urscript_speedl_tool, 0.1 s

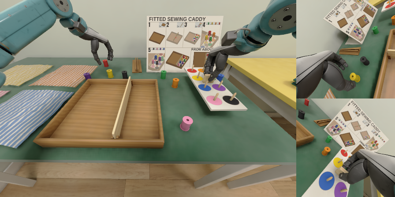R 233 188 335, 0 100 0, 1 0 100, 7, tips 15 34 124, 22 56 125, 4 56 125. L -212 182 487, 0 100 0, -50 0 -87, 50, tips 15 -15 125, 21 -79 126, 4 -79 125. Base. Head 0 42. Camera 1070, 0 67 74, 100 0 0

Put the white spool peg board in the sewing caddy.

speedl(in_tool([0.035, -0.010, 0.001, 0.00, 0.00, 0.00]), a=5) # right
rq_move(255) # right
set_thumb([0.000, 0.000, 0.000]) # right
set_index([0.000, 0.000, 0.000]) # right
set_middle([0.000, 0.000, 0.000]) # right
speedl(in_tool([0.000, 0.000, 0.000, 0.00, 0.00, 0.00]), a=5) # left
rq_move(124) # left
set_thumb([0.000, 0.000, 0.000]) # left
set_index([0.000, 0.000, 0.000]) # left
set_middle([0.000, 0.000, 0.000]) # left
set_base([0.000, 0.000, 0.00])
set_head([0.00, 0.00])
